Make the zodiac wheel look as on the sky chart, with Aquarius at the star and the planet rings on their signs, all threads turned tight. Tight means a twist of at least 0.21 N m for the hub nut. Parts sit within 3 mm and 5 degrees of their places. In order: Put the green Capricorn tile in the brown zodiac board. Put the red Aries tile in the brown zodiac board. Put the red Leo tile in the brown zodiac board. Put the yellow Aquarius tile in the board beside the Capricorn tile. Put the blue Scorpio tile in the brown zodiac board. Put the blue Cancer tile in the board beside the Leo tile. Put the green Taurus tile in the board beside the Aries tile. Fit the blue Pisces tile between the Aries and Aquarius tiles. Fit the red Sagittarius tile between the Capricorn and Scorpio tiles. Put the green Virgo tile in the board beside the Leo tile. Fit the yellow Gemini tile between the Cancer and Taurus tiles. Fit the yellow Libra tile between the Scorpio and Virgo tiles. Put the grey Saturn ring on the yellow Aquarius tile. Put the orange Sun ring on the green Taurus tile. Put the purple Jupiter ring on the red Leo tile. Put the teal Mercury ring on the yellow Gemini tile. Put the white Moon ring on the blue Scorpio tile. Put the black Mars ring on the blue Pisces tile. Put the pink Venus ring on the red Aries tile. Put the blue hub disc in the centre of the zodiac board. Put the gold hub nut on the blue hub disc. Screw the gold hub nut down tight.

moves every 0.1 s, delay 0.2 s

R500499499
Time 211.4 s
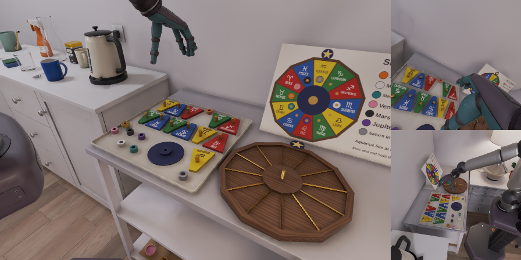C533 R480545419500600500572500569096t515488623i521606624m504606625r487607622l472604602e409448344

hold
Ri501500500r500489501l500498501
Ri502500500m501500500r500458494l502476507
Ri502500500m502500500r502437467l506446496
Rm502500500r503449447l507439468
Rr502477457l505461455
Rl501489465
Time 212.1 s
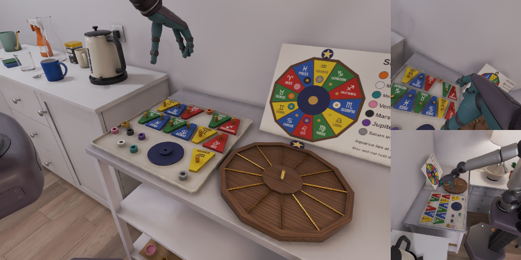C533 R480545419500600500572500569096t515488623i523605624m505606625r488563614l474577609e409448344

Rr500500496l500500486
Rr500500498l500502495
Rr500500498l500501497 B501495500
Rr500500498 B504482500
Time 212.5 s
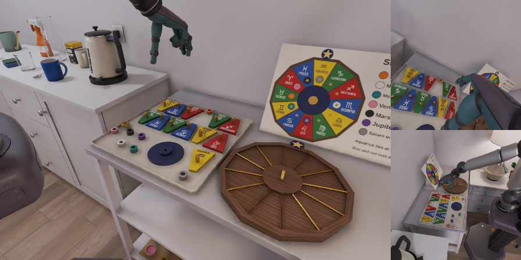C533 R480545419500600500572500569096t515488623i523606624m506606625r490540571l478538563e409448344

Rr500500498l501500498 B508468500
Rr500500498 B509462500
B508467500
Rr500501499 B504481500
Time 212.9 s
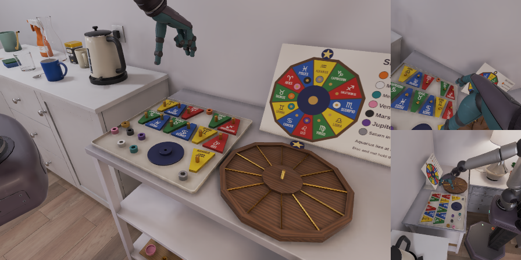C533 R486545415500600500572500569096t515488623i523606624m506606625r490540568l478539560e415448340

hold
hold
hold
hold
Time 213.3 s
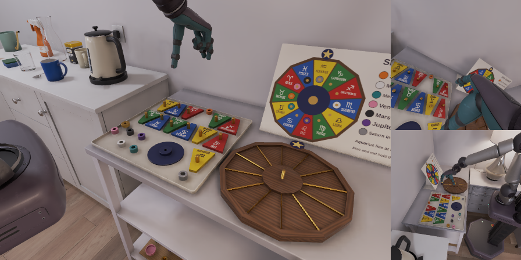C533 R494545409500600500572500569096t515488623i523606624m506606625r490540567l479539559e422448335

hold
hold
hold
R495500502500502500500t500502501i500497501m500498500
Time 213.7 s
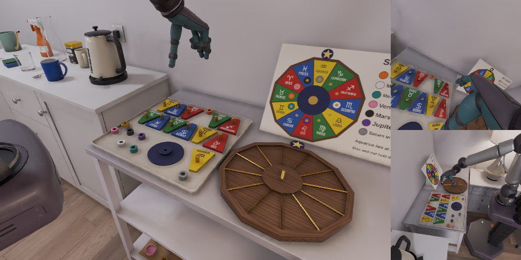C533 R494545410500600500572500569096t515488623i523606624m506606625r490540567l479539559e422448335

R489501507500505500500t500512501i500485501m500488500
R479504515500510500500t500511501
R470505523500515500500t500513501i501489500m500488500
R460507531500520500500t500512500i501490500m500488500
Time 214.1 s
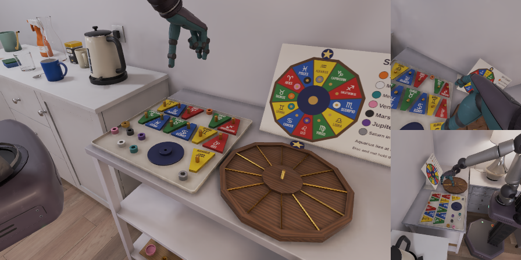C533 R491545412500600500576500565082t515497624i523592626m506597625r490540567l479539559e420448337

R453508537500524499500t500512500i500489500m500488500
R448508541500527499500t500511500i500489500m500488500
R444508544501529499500t500511500i500488500m500488500
R442508546501529499500t500510500i500488500m500488500
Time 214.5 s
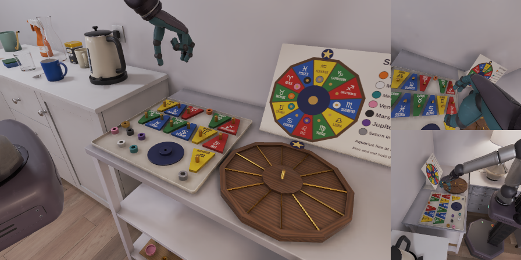C533 R480548421499600499587501549058t515510625i524582626m506584625r490540567l479539559e412450344

R441509546501530499500t500509500i500494500m500488500
R446509541500527499500t500509500i500495500m500495500
R453508535500523500500t500503500m500496500
R465506526500517500500t500504500
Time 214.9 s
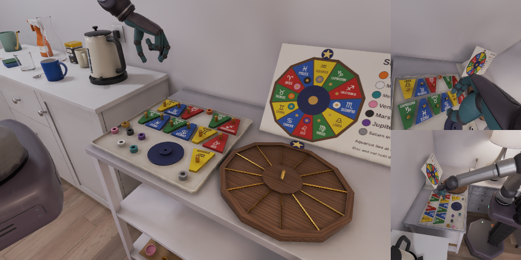C533 R460551438500600500599500515032t515523625i524570626m506569625r490540567l479539559e393461361

R476504518500512500500t500505499i500496499m500496499r500500499
R486503510500507500500t500502500i500499500m500499500
hold
Rm500501500
